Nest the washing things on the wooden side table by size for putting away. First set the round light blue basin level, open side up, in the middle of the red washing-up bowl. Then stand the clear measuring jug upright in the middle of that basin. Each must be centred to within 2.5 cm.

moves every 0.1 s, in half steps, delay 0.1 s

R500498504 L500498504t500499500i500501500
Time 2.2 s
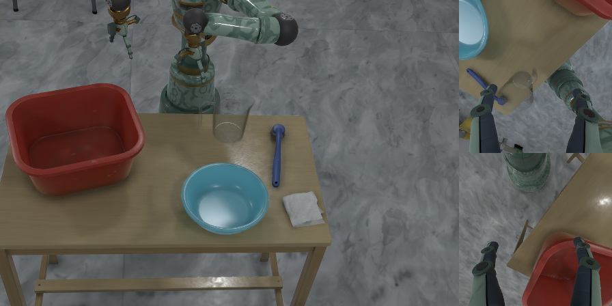C547 R449789622500600500568500427083t500451596i500549597e416753676 L503778586500600500432500573083t500550596i500451597e564744599

R498496516 L503508494498502500500t500495500i500505500
R493490531500498500500 L508522477496502498500
R487484549 L514540459494504495500t500495500i500505500
R484480561498496500500 L518554444494506495500t500498501i500502501
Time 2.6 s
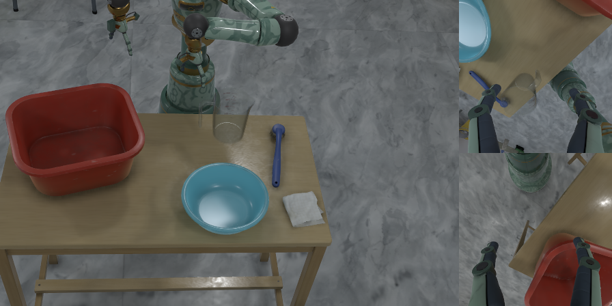C547 R447788627500600500569500428083t500450596i500549597e413753680 L505783581502600498433503574077t500544597i500456597e565746600

R486482557 L521562434492508495500t500486502i500521502
R490486543500498500500 L523566430492508495500t500499500i500501500
R493492527 L523566430492508495500t500487501i500522500
L521566430493510493500t500506498i500492498
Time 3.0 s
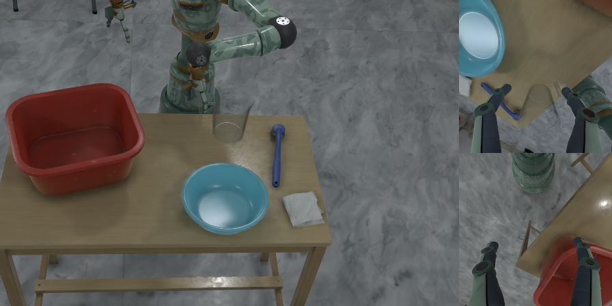C547 R445785636500600500570500429083t500450596i500549597e410752686 L509795567505600494437508577062t500538598i500465599e564747599

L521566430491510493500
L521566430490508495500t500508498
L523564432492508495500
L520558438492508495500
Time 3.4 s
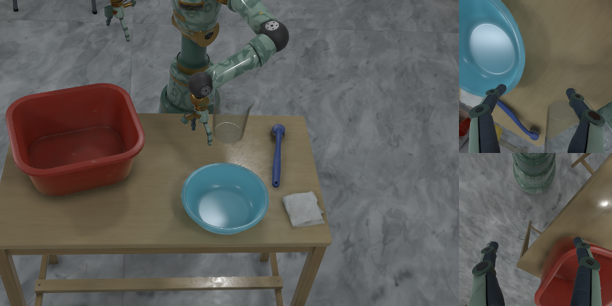C547 R445785636500600500570500429083t500450596i500549597e409752688 L514811549509599487443516581072t500542596i500459597e556748595

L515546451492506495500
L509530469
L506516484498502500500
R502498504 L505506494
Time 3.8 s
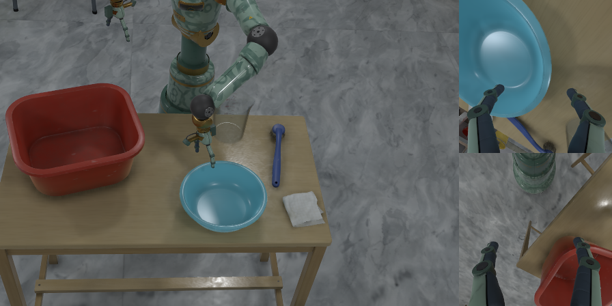C547 R445785636500600500570500429083t500450596i500549597e409752688 L517819541511598484446519582073t500542596i500459597e551750592

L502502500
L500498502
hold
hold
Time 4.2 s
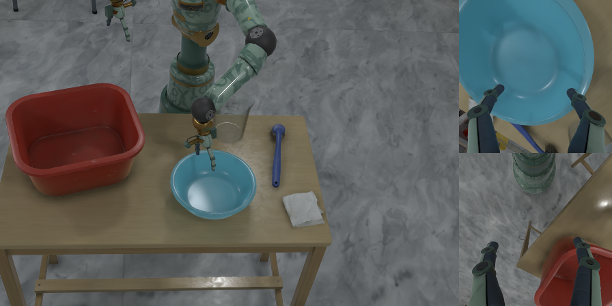C547 R445785636500600500570500429083t500450596i500549597e409752688 L517820541510598484446519582073t500542596i500459597e550751592

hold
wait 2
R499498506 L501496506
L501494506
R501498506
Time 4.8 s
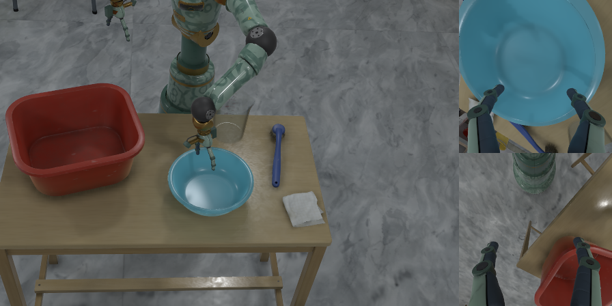C547 R445785637500600500570500429083t500450596i500549597e409752688 L517819541510598484446519582073t500542596i500459597e550751592

hold
L500498504
L499498506
L490502521
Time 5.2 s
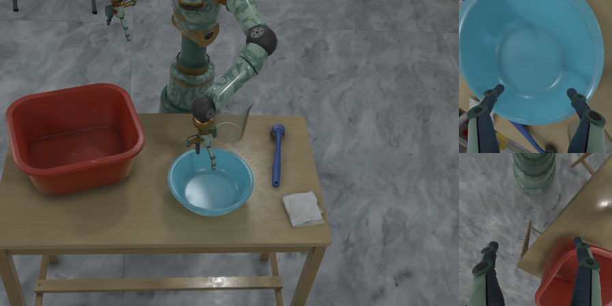C547 R445785637500600500570500429083t500450596i500549597e409752688 L517819541510598484446519582073t500542596i500459597e550751592

L478504538
L466508553
L460514560
L469528551
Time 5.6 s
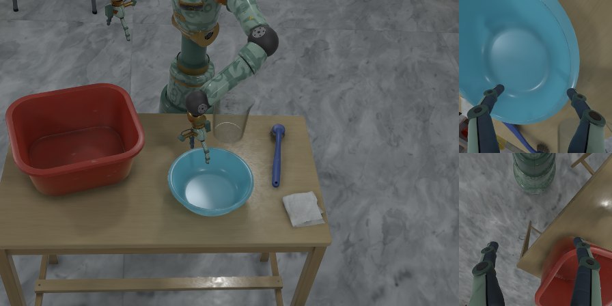C547 R445785637500600500570500429083t500450596i500549597e409752688 L511822551511598484446520582073t500542596i500459597e551751593

L480540534
L492548515
L502552500
L505546494
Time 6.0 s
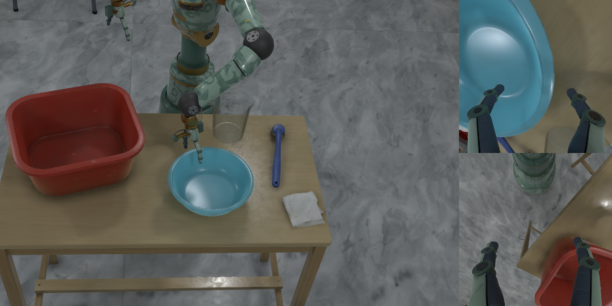C547 R445785637500600500570500429083t500450596i500549597e409752688 L508832554510598484446519582073t500542596i500459597e547754591

L504536496
L504520500
hold
hold
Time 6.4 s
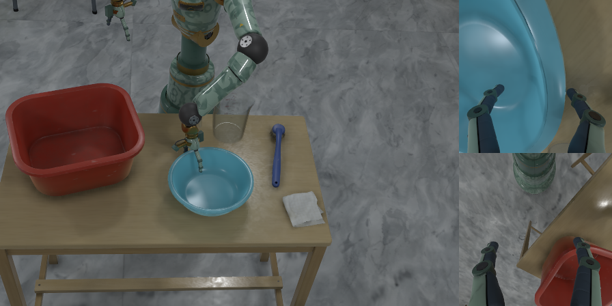C547 R445785637500600500570500429083t500450596i500549597e409752688 L509837553510598484446519582073t500542596i500459597e545756591

hold
Lt500488501i500512500
Lt500477501i500525500
Lt500475501i500532499
Lt500479499i500535490
Lt500481498i500530486
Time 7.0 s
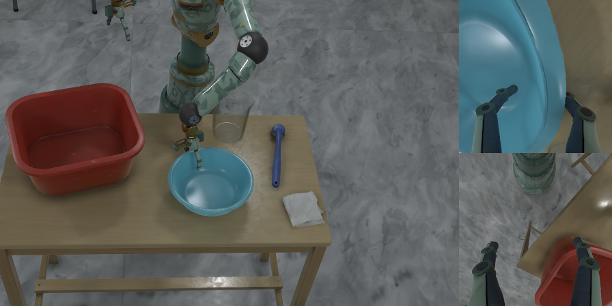C547 R445785637500600500570500429083t500450596i500549597e409752688 L509837553510598484446519582032t500522598i500479598e545756591

Li500521485
Lt500492498i500514486
Lt500486495i500517480
Lt500484494i500521475
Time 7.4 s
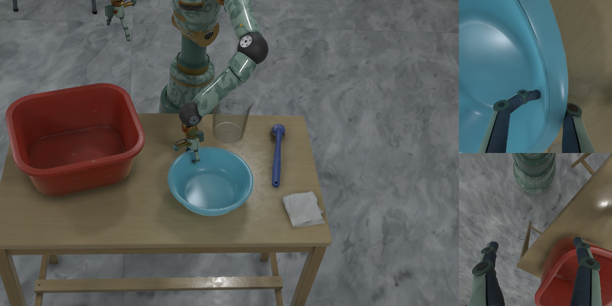C547 R445785637500600500570500429083t500450596i500549597e409752688 L509837553510598484446519582000t500511598i500501589e545756591

Li500520475
Lt500484493
hold
L500494502
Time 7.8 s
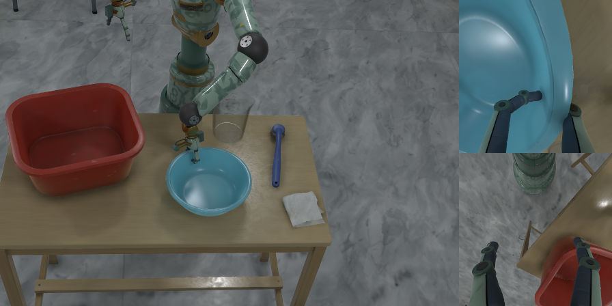C547 R445785637500600500570500429083t500450596i500549597e409752688 L509837553510598484446519582000t500511598i500502588e545756591

L500478502
L500460504
L500446504
L502438504
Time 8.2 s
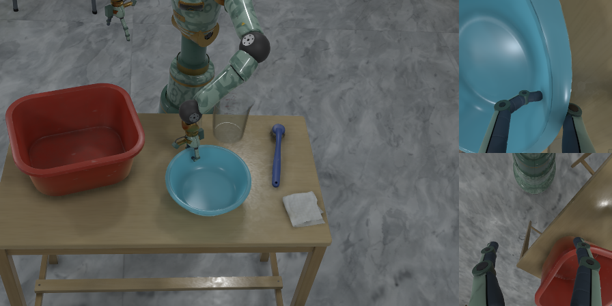C547 R445785637500600500570500429083t500450596i500549597e409752688 L509833553510598484446519582000t500512598i500503587e547755591

L500446502
L500460502
L500478502
hold
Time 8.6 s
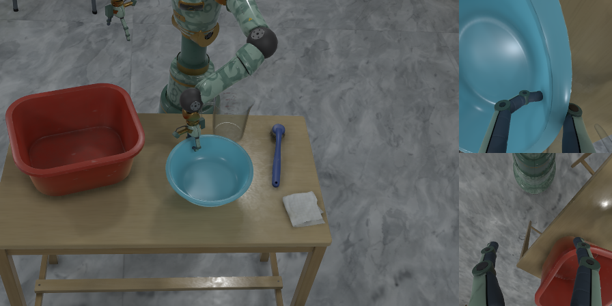C547 R445785637500600500570500429083t500450596i500549597e409752688 L509822553510598484446519582000t500512599i500503587e551751593

L500496504498500498500
hold
hold
L491476507498508500500
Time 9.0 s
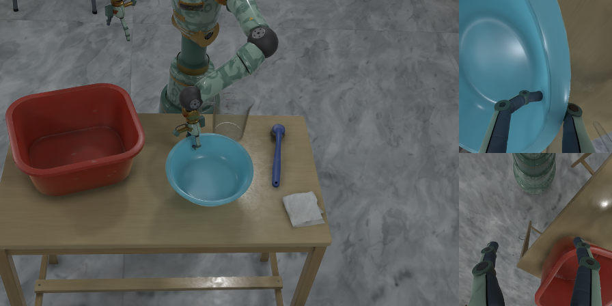C547 R445785637500600500570500429083t500450596i500549597e409752688 L509822553511598484446520582000t500512599i500503587e551751593

L479450510498516500500
L469424513498524500500
L460408516498528500500
L454400519498532500500
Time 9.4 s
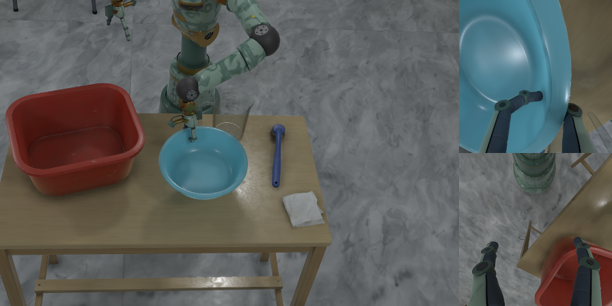C547 R445785637500600500570500429083t500450596i500549597e409752688 L504810555509598482458520588000t500512599i500503587e552748593

L448402521498534500500
L439410524498534500500e467468491
L427422525498536500500e455462489
L415440529498538500500
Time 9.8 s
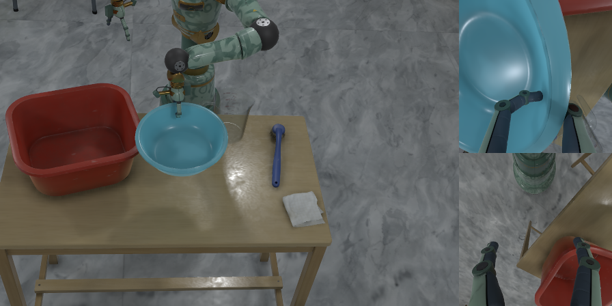C547 R445785637500600500570500429083t500450596i500549597e409752688 L493793558504598479478521595000t500512599i500503587e549743592

L406458533498538500500
L400482536498536500500
L398502536498534500500
L402522534498536500500
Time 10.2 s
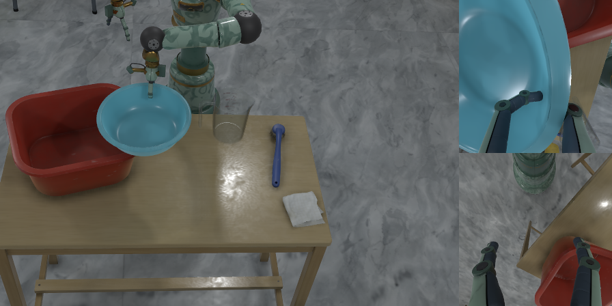C547 R445785637500600500570500429083t500450596i500549597e409752688 L471784565498598478508522597000t500512599i500503587e531737590

L408540533498538500500
L419560530498536502500
L429576525498534502500
L441588522498532500500
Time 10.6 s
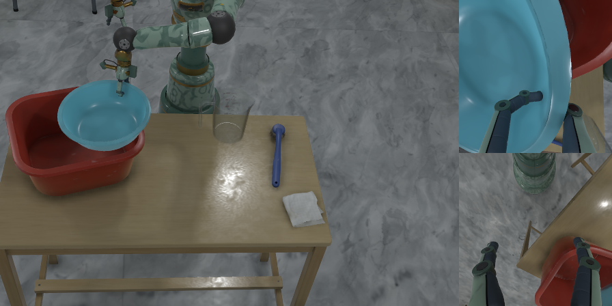C547 R445785637500600500570500429083t500450596i500549597e409752688 L453793571493597479531523592000t500512599i500503587e519740589

L450594519498528500500
L458596518498528502500
L464596514498530502500
L479588510498520500500e458546520
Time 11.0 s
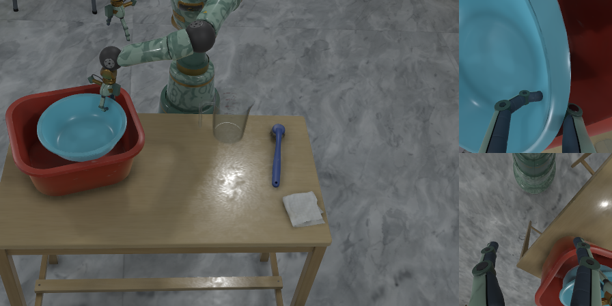C547 R445785637500600500570500429083t500450596i500549597e409752688 L442813574488597480550523583000t500512599i500503587e507751591

L489576505500508500500
L498558504500502502500
L502544504
L502532502
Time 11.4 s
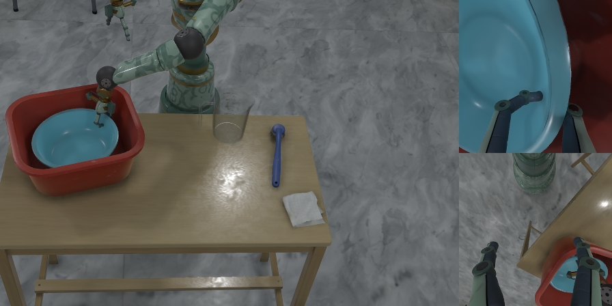C547 R445785637500600500570500429083t500450596i500549597e409752688 L438830575486597481558523578000t500512599i500503587e500760595

L502526502
L502514502
hold
L502498502
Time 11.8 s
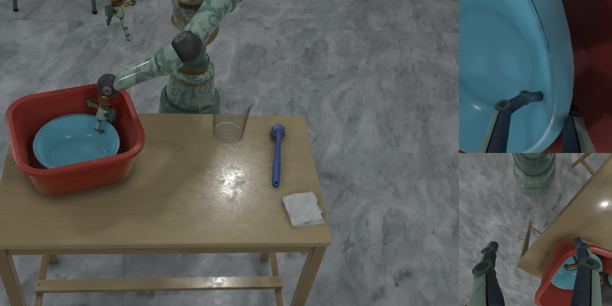C547 R445785637500600500570500429083t500450596i500549597e409752688 L438836575486597481558524578000t500512599i500503587e499764596

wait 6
Lt500507499i500496505
Lt500520500i500475508
Lt500526500i500469510
L504500502t500525498i500464507
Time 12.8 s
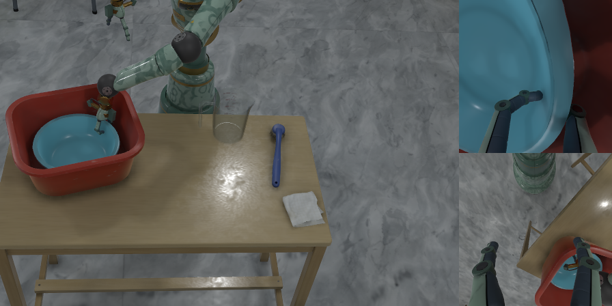C547 R445785637500600500570500429083t500450596i500549597e409752688 L438836575486597481558524578009t500519598i500499590e499764596

Lt500518497i500471502
L502498502t500511497
Lt500505499i500491499
Lt500501500
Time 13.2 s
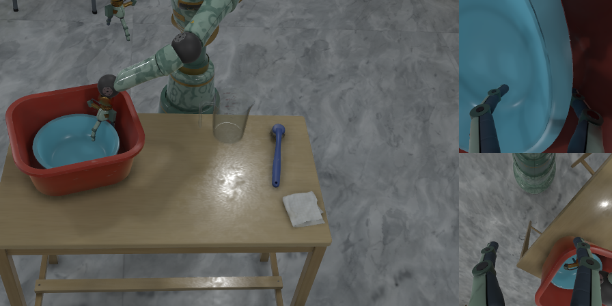C547 R445785637500600500570500429083t500450596i500549597e409752688 L438836575486597481558524578073t500546596i500461597e499764596

Lt500499501
Lt500498500
hold
Lt500499500
L502494502t500495500i500506500
L505474507t500487500i500512500
L507450509i500512500
